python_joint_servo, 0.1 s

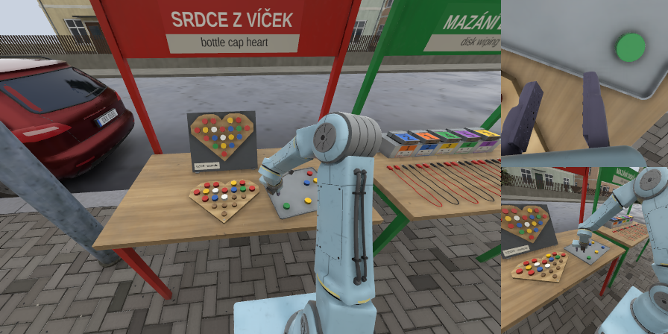R joints 13 33 25 115 -67 44 -90, 555 -3 77, 22 -27 -94, -74 -67 2, 41. Torso joints 508. Base. Camera 26 176 659, 78 -8 -62, -10 -100 0
arm.servo_j([0.224, 0.568, 0.437, 2.001, -1.164, 0.761, -1.578])
arm.gripper.move(0.041)
torso.move(0.508)
base.move(0.000, 0.000, 0.000)

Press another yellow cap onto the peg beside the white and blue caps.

arm.servo_j([0.320, 0.551, 0.414, 2.031, -1.158, 0.697, -1.628])
